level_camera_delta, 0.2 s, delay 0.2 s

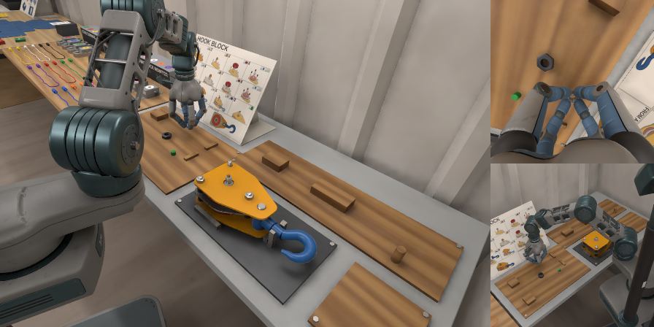R -172 491 876, 0 100 0, 92 0 39, 15, tips 0 -16 157, 17 0 157, 0 18 158, -17 0 158. Base. Camera 540, 3 60 80, 100 -5 0

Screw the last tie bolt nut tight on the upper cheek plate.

R531446444499404500485t500508496i488500494m500488494r512500494 B500500500
